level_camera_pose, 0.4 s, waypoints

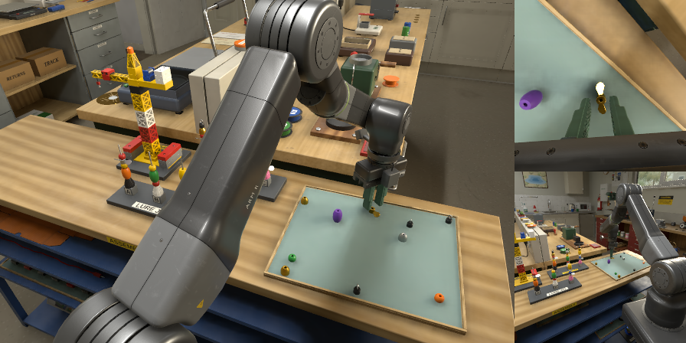R 265 584 690, -1 100 0, 91 1 42, 25. Base. Camera 624, -2 58 82, 100 3 0
R566646423499600500591501542025 B500500500

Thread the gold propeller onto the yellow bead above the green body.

R566650423
